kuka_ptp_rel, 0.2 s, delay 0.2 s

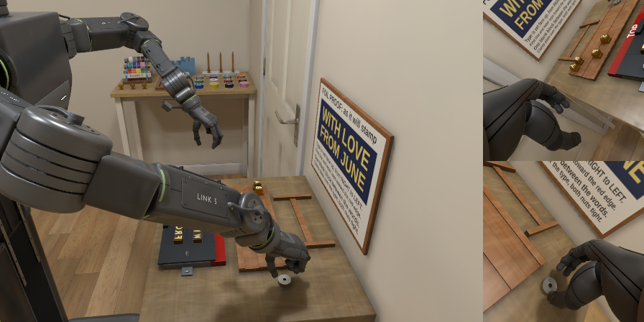R joints 86 47 -123 82 54 -20 53, 603 -272 38, 3 1 -100, 97 25 4, 31, tips 13 17 105, 20 61 106, 5 61 105, -9 34 55, -18 33 50. L joints 91 65 -119 124 40 -40 57, 456 204 105, 0 0 -100, -90 44 0, 39, tips 13 -14 105, 20 -65 106, 5 -65 105, -9 -33 55, -18 -32 50. Torso joints 856. Base. Camera 462 -766 555, 9 88 -47, 99 -11 0

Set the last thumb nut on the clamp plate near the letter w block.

R: PTP_REL {A1 -0.37, A2 -0.01, A3 0.26, A4 -0.12, A5 -0.34, A6 0.02, A7 0.14}
R: GRIP(16.7)
R: SET_thumb({thumb_x 0.1, thumb_y 2.4, thumb_z 0.0})
R: SET_index({index_x 0.0, index_y -3.8, index_z 0.0})
R: SET_middle({middle_x 0.0, middle_y -3.1, middle_z -0.2})
L: GRIP(23.7)
L: SET_thumb({thumb_x 0.1, thumb_y -4.3, thumb_z -0.3})
L: SET_index({index_x -0.5, index_y 2.9, index_z 0.1})
L: SET_middle({middle_x 0.0, middle_y 2.9, middle_z 0.1})
L: SET_little({little_x -0.4, little_y -1.0, little_z -0.5})
